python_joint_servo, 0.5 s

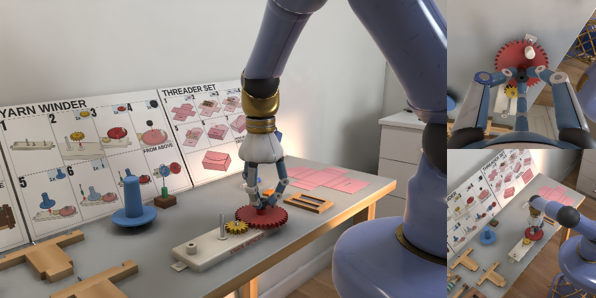R joints -58 37 -74 128 47 51 161, 406 -20 63, 0 -1 -100, -89 46 -1, 19, tips 0 -17 146, 15 10 146, -15 9 146. Torso joints 493. Base. Camera 80 646 378, 51 -82 -26, -85 -52 -3
arm.servo_j([-1.012, 0.653, -1.299, 2.232, 0.829, 0.899, 2.803])
arm.gripper.move(0.019)
arm.move_thumb(0.000, -0.017, 0.146)
arm.move_index(0.015, 0.010, 0.146)
arm.move_middle(-0.015, 0.009, 0.146)
torso.move(0.493)
base.move(0.000, 0.000, 0.000)

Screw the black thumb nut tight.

arm.servo_j([-1.020, 0.660, -1.314, 2.228, 0.832, 0.911, 2.843])
arm.gripper.move(0.005)
arm.move_thumb(0.000, -0.013, 0.144)
arm.move_index(0.011, 0.006, 0.143)
arm.move_middle(-0.010, 0.006, 0.143)
